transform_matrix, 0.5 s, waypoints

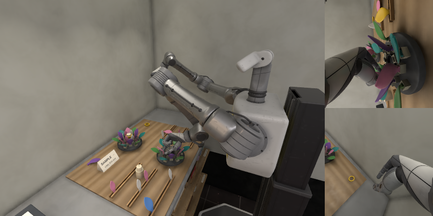R 724 -340 330, -1 -1 -100, 96 27 -1, 10, tips 16 32 134, 17 68 135, 7 48 80, -11 44 71. L 449 74 72, 45 67 -60, -85 53 -4, 2, tips 16 -36 134, 18 -60 135, 7 -48 72, -11 -44 64. Base. Camera 101 726 641, 44 -81 -38, -88 -47 -3
right matrix: -0.270 0.963 -0.011 0.724 0.963 0.270 -0.009 -0.340 -0.006 -0.013 -1.000 0.330; gripper: 0.010; thumb: 0.016 0.032 0.134; index: 0.017 0.068 0.135; middle: 0.007 0.048 0.080; ring: -0.011 0.044 0.071
left matrix: -0.290 -0.847 0.445 0.449 -0.523 0.530 0.668 0.074 -0.802 -0.039 -0.596 0.072; gripper: 0.002; thumb: 0.016 -0.036 0.134; index: 0.018 -0.060 0.135; middle: 0.007 -0.048 0.072; ring: -0.011 -0.044 0.064
base: 0.000 0.000 0.000

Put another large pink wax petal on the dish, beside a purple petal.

right matrix: -0.270 0.963 -0.011 0.724 0.963 0.269 -0.009 -0.341 -0.006 -0.013 -1.000 0.330; index: 0.016 0.069 0.135; middle: 0.007 0.047 0.080
left matrix: -0.271 -0.851 0.450 0.452 -0.526 0.522 0.671 0.073 -0.807 -0.055 -0.589 0.065; gripper: 0.000; thumb: 0.016 -0.042 0.133; index: 0.018 -0.055 0.133; middle: 0.007 -0.047 0.072
